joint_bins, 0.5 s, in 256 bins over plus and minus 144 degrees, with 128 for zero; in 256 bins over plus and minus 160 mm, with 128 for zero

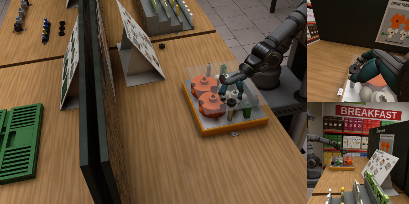R joints 15 -29 54 126 12 20 63, 369 304 144, 21 58 -79, 97 -24 8, 33, tips 12 15 105, 17 60 106, 3 60 105. Torso joints 394. Base. Camera 757 1114 949, -9 -74 -67, -98 19 -8

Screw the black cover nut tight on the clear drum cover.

102 139 102 125 132 129 94 144 128 127 128 128 131 128 128 131 128 128 128 128 128
